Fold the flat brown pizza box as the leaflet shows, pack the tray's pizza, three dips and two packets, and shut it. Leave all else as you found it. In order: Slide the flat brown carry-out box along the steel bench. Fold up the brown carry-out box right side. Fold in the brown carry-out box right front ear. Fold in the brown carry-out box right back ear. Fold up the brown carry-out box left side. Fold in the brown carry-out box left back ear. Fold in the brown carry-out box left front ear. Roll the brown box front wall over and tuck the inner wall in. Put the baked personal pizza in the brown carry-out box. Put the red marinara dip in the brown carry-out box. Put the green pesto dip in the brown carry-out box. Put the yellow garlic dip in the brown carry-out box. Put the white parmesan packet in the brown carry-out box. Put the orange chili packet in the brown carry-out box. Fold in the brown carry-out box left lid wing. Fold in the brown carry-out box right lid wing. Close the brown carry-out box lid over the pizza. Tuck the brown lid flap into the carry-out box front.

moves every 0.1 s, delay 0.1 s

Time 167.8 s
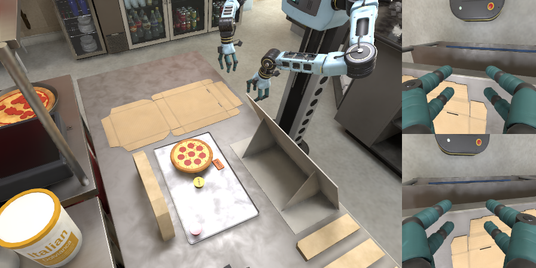C547 R537689546511597478542476413047t519468631i519531631m481531631r481469631e551630632 L564689489489597522542524413046t519531631i519469631m481469631r481531631e632613437

R502499498499500499500
R505499495496499497500
R510497489492498494500e499499500
R516494482488497491500e499500499
R520490474483496488500e499500499
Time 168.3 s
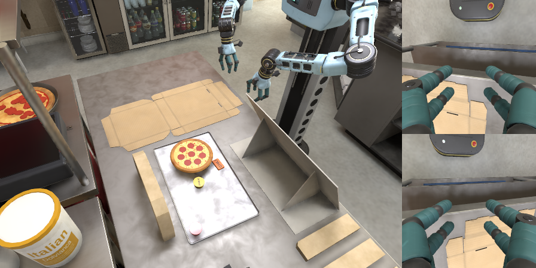C547 R538688544515595474542470415047t519468631i519531631m481531631r481469631e551630632 L564689489489597522542524413046t519531631i519469631m481469631r481531631e632613437

R523484466478496485500e500502498
R523477460472498482500e501502498
R520469454467501481500e501503498
R512459450463505480500e502503498
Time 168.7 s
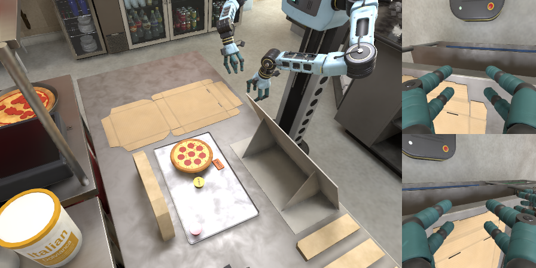C547 R546683532531582452538443427047t519468631i519531631m481531631r481469631e551630631 L564689489489597522542524413046t519531631i519469631m481469631r481531631e632613437

R500451449460511481500t500501500e502504497
R484445450459518481500e503504497
R464443455459527482500e503505498
R443447463462536483500e504505497
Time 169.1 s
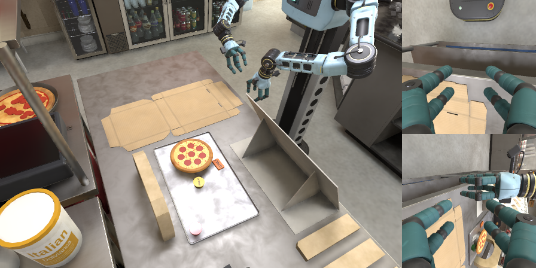C547 R543664512534540415512409461046t519469631i519531631m481531631r481469631e551632630 L564689489489597522542524413046t519531631i519469631m481469631r481531631e632613437

R422458475469544484500e504506497
R405476490478551484500e505507497
R396499508488555483500e506508496
R396526526500557480500e506508496
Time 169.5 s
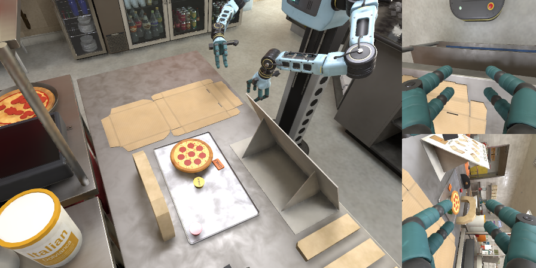C547 R518652506496511401487401489046t519469631i519531631m481531631r481469631e552632629 L564689489489597522542524413046t519531631i519469631m481469631r481531631e632613437

R406555542512555475500e506508496
R427578554523550470500e505508495
R454592555534539470500e502506490
R481587538545520478500e493502478
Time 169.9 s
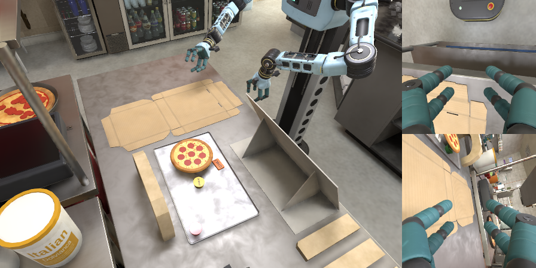C547 R486674522445537425451413493046t519469631i519531631m481531631r481469631e553635628 L564689489489597522542524413046t519531631i519469631m481469631r481531631e632613437

R499567514551497490500e483496464
R510544495552478497500e476489455
R515525487550466500500e474482452
R518512487546460500500
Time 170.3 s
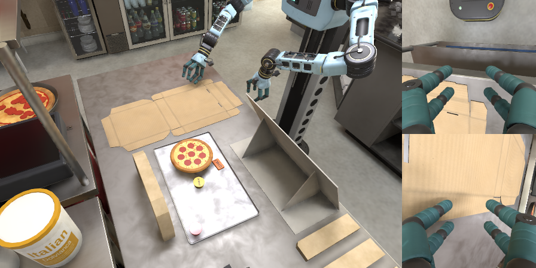C547 R486694525456576452449435443046t519469631i519531631m481531631r481469631e547633616 L564689489489597522542524413046t519531631i519469631m481469631r481531631e632613437

R520502490542457498500
R520494494538456497500
R519487497533456495500e483472460
R518482499528458493500e486472464
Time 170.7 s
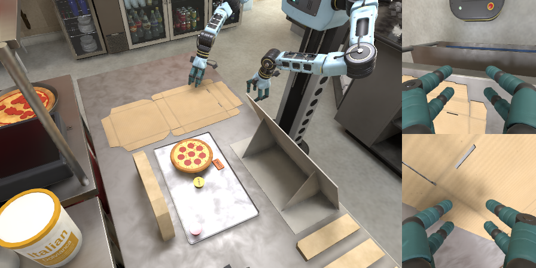C547 R493694522477594474487471405046t519469631i519531631m481531631r481469631e540625603 L564689489489597522542524413046t519531631i519469631m481469631r481531631e632613437

R516479501524461492500e488472467
R513478502520465492500e492475470
R511478503516470493500e494477475
R509480503512475493500e496481479
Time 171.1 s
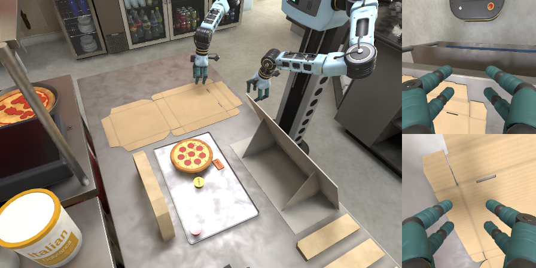C547 R498688523493599492526494404046t519469631i519531631m481531631r481469631e536616594 L564689489489597522542524413046t519531631i519469631m481469631r481531631e632613437

R508483503509481494500e497485483
R505487503507487496500
R503492502504492498500
R502496502
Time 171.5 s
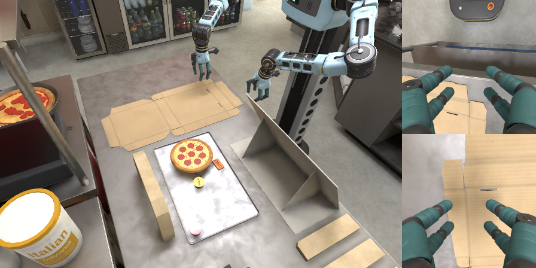C547 R500683524500600499543500410046t519469631i519531631m481531631r481469631e535612591 L564689489489597522542524413046t519531631i519469631m481469631r481531631e632613437

hold
hold
hold
R502505499500500503500 L479502495494499500500
R503511497499500506500 L458505490489499501500
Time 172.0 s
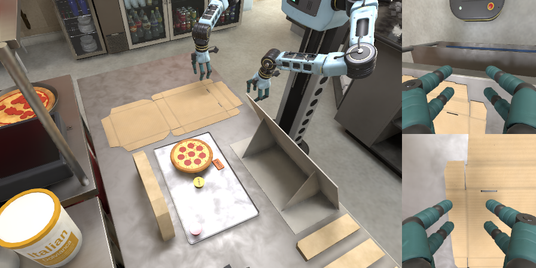C547 R500683524500600500544500410046t519469631i519531631m481531631r481469631e535612590 L564689488489597522542524412046t519531631i519469631m481469631r481531631e631614437

R504516495499499509500 L441507486484499501500
R504518495499500510500 L435508485482499502500e444503528
R504518495499500510500 L435508485481499502500e443501533
R505518496499500510500 L435507485481499503500e445500538
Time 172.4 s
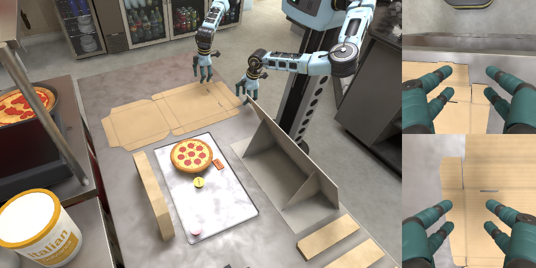C547 R501687522492600500544503410046t519469631i519531631m481531631r481469631e536614590 L548692484489599508543512410046t519531631i519469631m481469631r481531631e618615443

R505518496499499510500 L438508485482499503500e449501543
R505518496499499509500 L444509487484499503500
R504519497 L461512491488499502500
R502519499499500504500 L480514495
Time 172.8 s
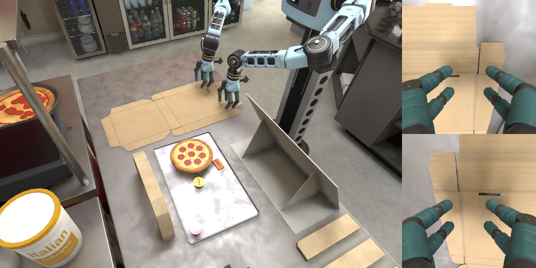C547 R501694520481598499544508411046t519469631i519531631m481531631r481469631e537616590 L528695479487599489543496410046t519531631i519469631m481469631r481531631e602616457

R502513499 L493511498
hold
R502502500500500500500 L501502500
hold
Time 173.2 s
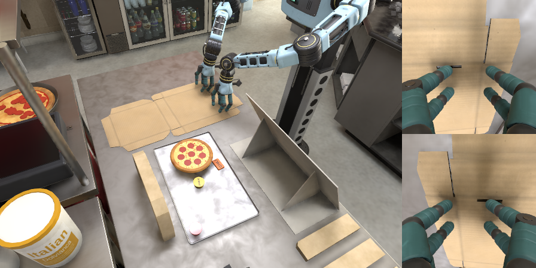C547 R502698520477597498544509410046t519469631i519531631m481531631r481469631e539619589 L522698478486598484544491411046t519531631i519469631m481469631r481531631e597617463

hold
hold
R503500504 L503501503
R507500509 L506501508
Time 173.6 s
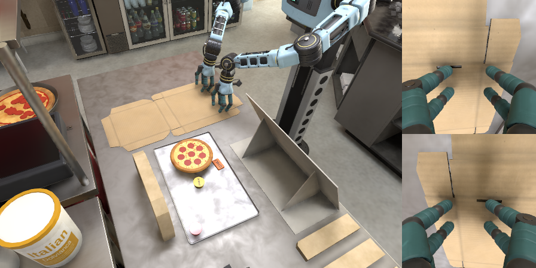C547 R502699520478598498544508410045t519469631i519531631m481531631r481469631e539619589 L522698478485598484544492411046t519531631i519469631m481469631r481531631e598617463

R512500517 L512501516
R518500526 L518501525
R525500536 L526501535i500497501
R530500545e494498547 L531501543
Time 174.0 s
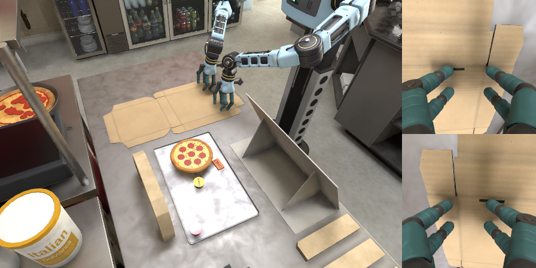C547 R505698525477597498544508410046t519469631i519532631m481531631r481469631e537619598 L526699483485597483544492411045t519531631i519471631m481469631r481531631e599618461

R535501551e496496551 L536501550
R538501555e499495553 L539501554i500496501
R540501557e503495553 L540501556500501500500
R540501558e506494552 L540501556
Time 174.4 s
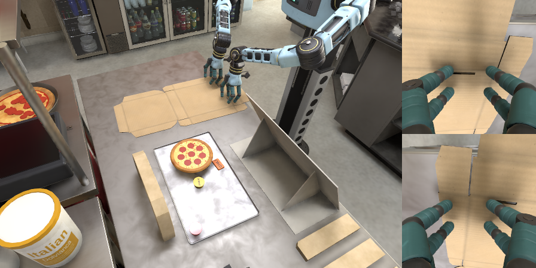C547 R515698538477597498544508410047t519469631i519533631m481531631r481469631e536618611 L535698497485597483544491411045t519531631i519470631m481469631r481531631e600620461

R538501555i500497500 L539501554
R536501551i500496500 L536501550i500497500e495509516
R531500544 L531501543e494508516
R525500535 L525500534
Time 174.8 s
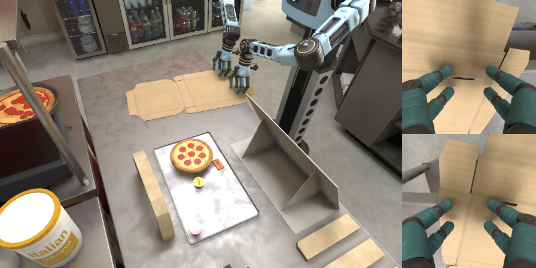C547 R528699556477597498544508410048t519469631i519533631m481531631r481469631e539616628 L548698514484597483543492410048t519531631i519468631m481469631r481531631e600623464

R516495523501501500500i500497500 L517496521
R507489512500501498500 L509490509502500499500i500501500
R495484509496500491500i500499500 L503485493510501498500i500502500
R484481510491499483500i500501500 L499481480520501497500
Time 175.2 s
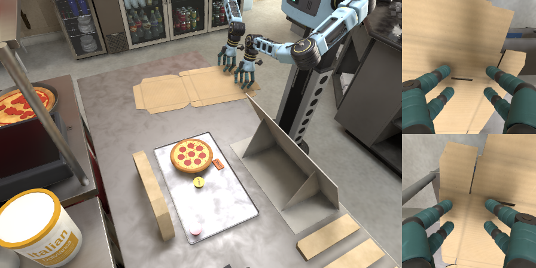C547 R534697565478598498543508410045t519469631i519530631m481531631r481469631e542614636 L554697523485597484543492410049t519531631i519466631m481469631r481531631e599624467

R475480514487499475500 L497479470528501497500i500502500
R471479515484499473500 L496479467532501498500
R477483510486499480500 L497484474525501499500
R487489505491500489500 L498490485
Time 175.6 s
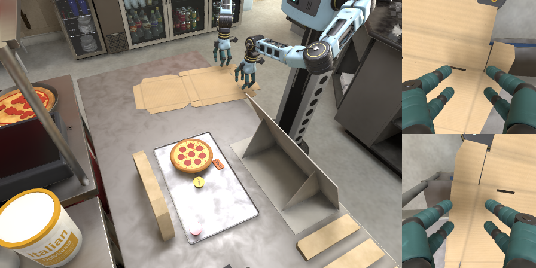C547 R528692569501599486544487411045t519469631i519531631m481531631r481469631e545606645 L554691516489599509542513410047t519531631i519468631m481469631r481531631e608621454

R495495502
hold
R500499500
hold
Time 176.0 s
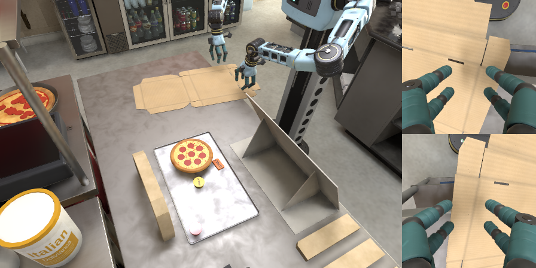C547 R525689570510597478542476412045t519469631i519531631m481531631r481469631e546604647 L553689513490597522542524412047t519531631i519468631m481469631r481531631e613620449

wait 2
R501499499 L501500499
R501499498
L501500499
hold
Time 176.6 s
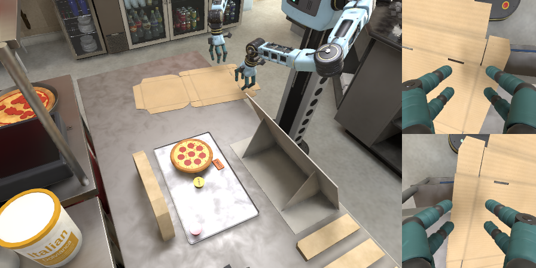C547 R525689570510597478542476412045t519469631i519531631m481531631r481469631e546604647 L553689513490597522542524412047t519531631i519468631m481469631r481531631e613620449

hold
R506502504496503499500 L483503504496503498500
R510505508493507497500 L465506508491507496500
R513507512490509496500 L450508512488509495500
R513508514489510495500 L445509514486510495500
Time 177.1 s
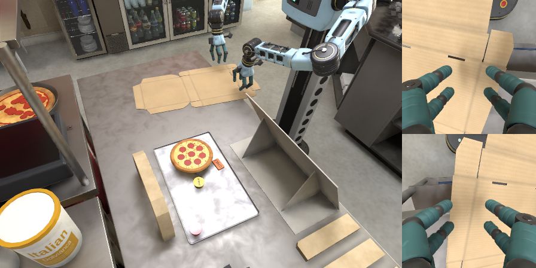C547 R527690571511596474538471412045t519469631i519531631m481531631r481469631e548604650 L546691514493598517539518410047t519531631i519468631m481469631r481531631e604620457

R513510514489510495500 L446510513486510496500
R513514511489509495500 L452511512487509496500
R510525506489507496500 L467514508491507498500
R507535500489504497500 L483518504
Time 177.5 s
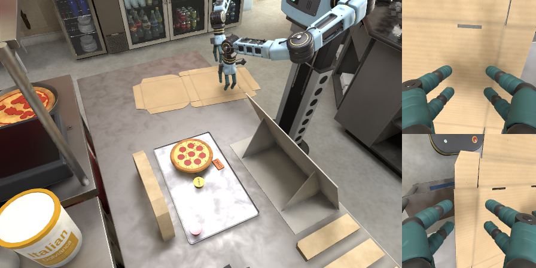C547 R531694575512591460526458413045t519469631i519531631m481531631r481469631e553603655 L529695518501600503529503404047t519531631i519468631m481469631r481531631e590619479

R507531489492502498500 L494520501
R509517480495500499500 L499520499
R508497481 L501514499
R506482487 L502508499
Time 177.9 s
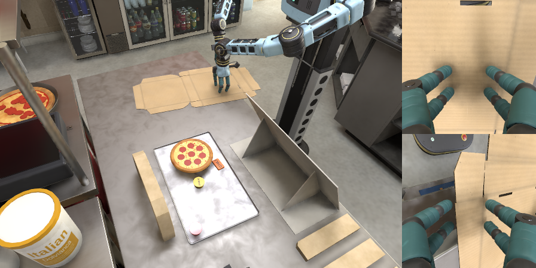C547 R533702571514587452523450417045t519469631i519531631m481531631r481469631e551608652 L526700519500600500527500404047t519531631i519468631m481470631r481532631e590620484

R503473490500500500500 Lm500499500
R503471488r500503500
R504472483t500502499i500497499m500498499r500503499e496490500
R506475477t500509499i500488498m500488498r500513498 Lm500497501r500498500
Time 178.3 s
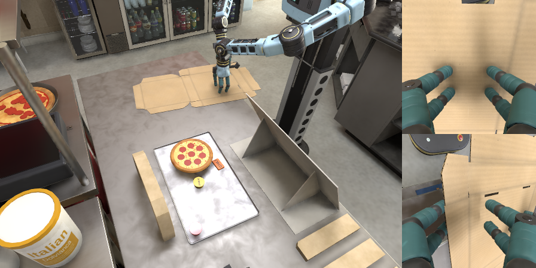C547 R534696569514587452523450417049t519465631i519531631m481531631r481465632e552606653 L526700519500600500526500404047t519532631i519469631m481471630r481533631e589620484

R508481472t500517496i500477494m500478494r500524494
R509488469t500525493i500469488m500469488r500536488
R510497467t500519495i500480492m500480492r500529491 Lt500498500i500499501m500496501r500497500
R509502468t500512498i500492498m500492498r500519495
